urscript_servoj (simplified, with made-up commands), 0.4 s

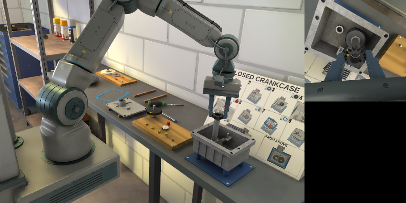R joints -10 36 -58 102 34 61 89, 480 -258 195, 0 0 -100, -52 85 0, 37. Torso joints 553. Base. Camera -214 -694 582, 61 68 -40, 75 -66 2
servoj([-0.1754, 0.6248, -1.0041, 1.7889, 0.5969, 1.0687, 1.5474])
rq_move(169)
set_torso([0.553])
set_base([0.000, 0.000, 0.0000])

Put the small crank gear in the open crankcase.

servoj([-0.1682, 0.6309, -0.9900, 1.8077, 0.6158, 1.0401, 1.5326])
rq_move(192)
set_base([0.000, 0.000, -0.0003])
